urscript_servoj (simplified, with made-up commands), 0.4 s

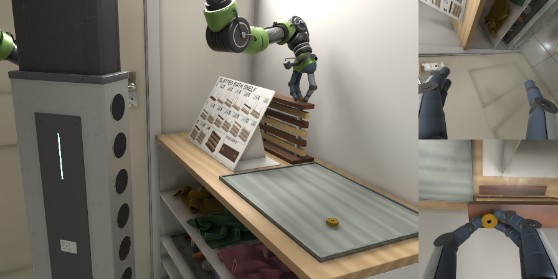R joints 27 20 78 -40 -106 -83, 491 -504 235, 1 0 -100, 67 74 1, 18, tips 0 -18 145, 12 17 146, -12 17 146. L joints -9 -48 111 0 -53 -1, 238 193 118, 75 -13 -64, -63 11 -77, 126, tips 0 75 145, 12 -74 147, -12 -74 147. Torso joints 844. Base. Camera -929 -583 475, 92 27 -28, 29 -96 2
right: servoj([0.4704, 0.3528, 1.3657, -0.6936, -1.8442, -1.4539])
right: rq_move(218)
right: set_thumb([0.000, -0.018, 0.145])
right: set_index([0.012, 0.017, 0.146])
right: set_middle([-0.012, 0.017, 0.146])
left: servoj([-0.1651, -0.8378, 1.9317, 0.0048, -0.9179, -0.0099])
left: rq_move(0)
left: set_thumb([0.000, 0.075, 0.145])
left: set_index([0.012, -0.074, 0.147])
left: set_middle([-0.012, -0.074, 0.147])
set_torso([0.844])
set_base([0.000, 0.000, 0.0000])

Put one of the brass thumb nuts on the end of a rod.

right: servoj([0.4781, 0.3937, 1.3030, -0.6725, -1.9516, -1.2994])
right: rq_move(202)
right: set_thumb([0.000, -0.023, 0.145])
right: set_index([0.012, 0.022, 0.146])
right: set_middle([-0.012, 0.021, 0.146])
left: servoj([-0.1667, -0.8383, 1.9324, 0.0044, -0.9181, -0.0081])
set_base([0.000, 0.000, -0.0001])
